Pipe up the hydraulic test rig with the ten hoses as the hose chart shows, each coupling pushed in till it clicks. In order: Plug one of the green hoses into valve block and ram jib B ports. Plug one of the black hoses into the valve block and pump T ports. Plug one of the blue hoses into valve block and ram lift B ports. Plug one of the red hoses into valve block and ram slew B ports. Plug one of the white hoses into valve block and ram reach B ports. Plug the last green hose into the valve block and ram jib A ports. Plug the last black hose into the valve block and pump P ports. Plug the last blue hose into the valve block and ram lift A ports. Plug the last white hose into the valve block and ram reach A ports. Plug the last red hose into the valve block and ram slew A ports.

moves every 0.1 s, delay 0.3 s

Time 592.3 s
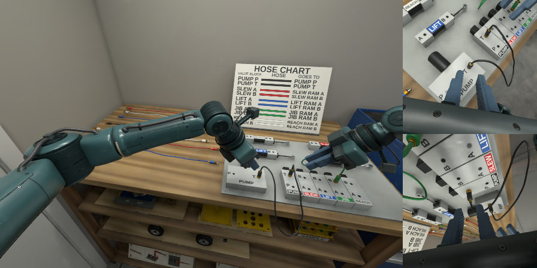C534 R578586345448582524459501409031e630536260 L534585345554582521534502406032e434551310 E500534

R488484502497495483500 L455485515500507518500
R488486503496496483500 L455486516501506518500
R488487503497496483500 L456488516501506518500
R488488503497496483500e480477522 L455488516501506517500e495479498
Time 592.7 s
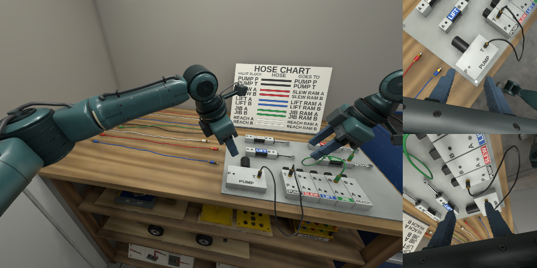C534 R574576345466592518466506406050e626529268 L516576350535592517524509403051e430540310 E500534

R488489503497496484500 L455488516501506517500
R487488503497495484500 L456488516501507518500
R488488503497495483500 L457489516500507518500
R488489503497496484500 L458489516501506517500
